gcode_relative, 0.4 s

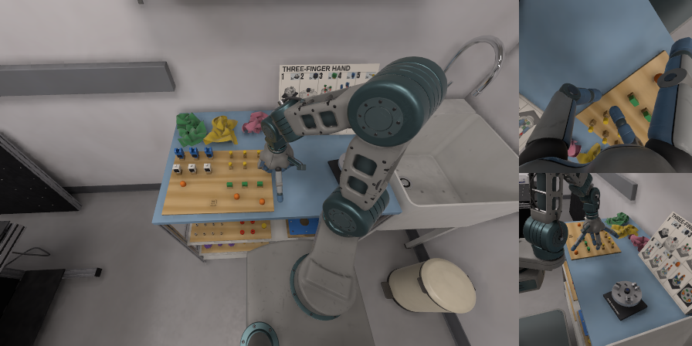R 448 84 91, 14 -6 -99, -4 100 -6, 26, tips 0 -22 157, 124 0 138, 0 23 157, -124 0 138. Base. Head -2 57. Camera 10 161 731, 55 -2 -83, -3 -100 0

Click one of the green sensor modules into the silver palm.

G91 G1 X-20.4 Y52.3 Z-17.8 A1.7 B-1.5 C-2.0 S26.5
